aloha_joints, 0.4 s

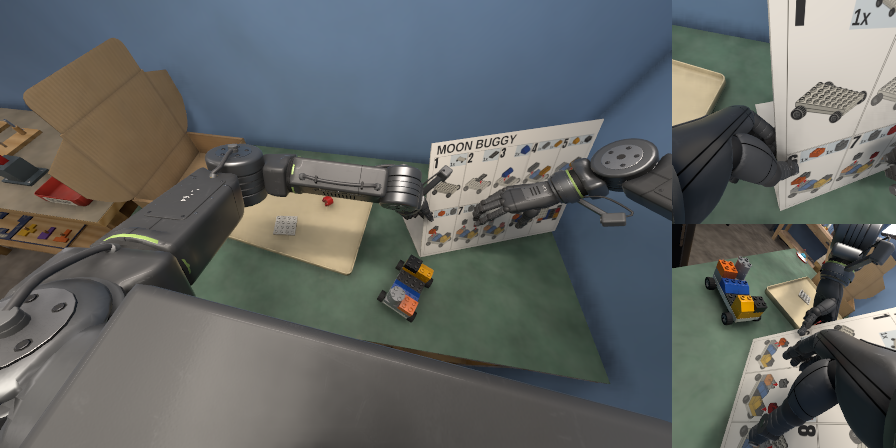R joints 95 66 -109 92 129 -67 -84, 468 -290 138, 0 0 -100, -11 99 0, 80, tips 13 -7 104, 18 85 106, 3 85 106, -11 86 102, -23 82 89. L joints 69 13 -89 101 44 -67 140, 469 -140 111, -8 -74 -67, -79 -37 50, 0, tips 13 -33 104, 19 -44 106, 6 -44 104, -8 -34 48, -18 -34 44. Torso joints 727. Camera 120 13 581, 50 12 -86, 23 -97 0
[1.209, 0.234, -1.546, 1.764, 0.771, -1.176, 2.440, 0.00, 0.013, -0.033, 0.104, 0.019, -0.044, 0.106, 0.006, -0.044, 0.104, -0.008, -0.034, 0.048, -0.018, -0.034, 0.044, 1.650, 1.145, -1.897, 1.601, 2.259, -1.167, -1.461, 0.99, 0.013, -0.007, 0.104, 0.018, 0.085, 0.106, 0.003, 0.085, 0.106, -0.011, 0.086, 0.102, -0.023, 0.082, 0.089, 0.727]

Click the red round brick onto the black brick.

[1.229, 0.290, -1.532, 1.704, 0.879, -1.076, 2.249, 0.00, 0.015, -0.048, 0.099, 0.018, -0.037, 0.103, 0.005, -0.039, 0.102, -0.009, -0.035, 0.048, -0.018, -0.035, 0.043, 1.650, 1.144, -1.897, 1.600, 2.260, -1.167, -1.461, 0.99, 0.013, -0.007, 0.105, 0.018, 0.086, 0.105, 0.003, 0.086, 0.106, -0.011, 0.086, 0.102, -0.023, 0.085, 0.087, 0.726]
